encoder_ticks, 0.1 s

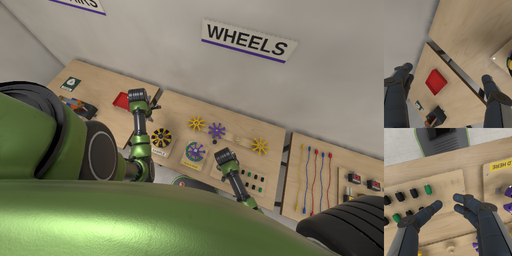R joints -34 -19 99 -23 -106 -44, 274 -130 103, 2 10 -99, 23 97 10, 20, tips 0 -19 146, 12 18 146, -12 18 147. L joints 24 0 101 0 -106 0, 489 404 217, 51 23 -83, -75 -34 -56, 126, tips 0 75 145, 12 -74 147, -12 -74 147. Torso joints 831. Base. Camera 89 17 1033, 39 11 -91, 27 -96 0
1665,1833,3180,1783,846,1544,20,0,-19,146,12,18,146,-12,18,147,2323,2045,3192,2048,841,2050,126,0,75,145,12,-74,147,-12,-74,147,831,0,0,2048

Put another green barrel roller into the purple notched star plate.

1641,1830,3088,1698,880,1525,20,0,-18,146,12,18,146,-12,18,147,2323,2045,3192,2048,841,2049,126,0,75,145,12,-74,147,-12,-74,147,831,0,0,2048
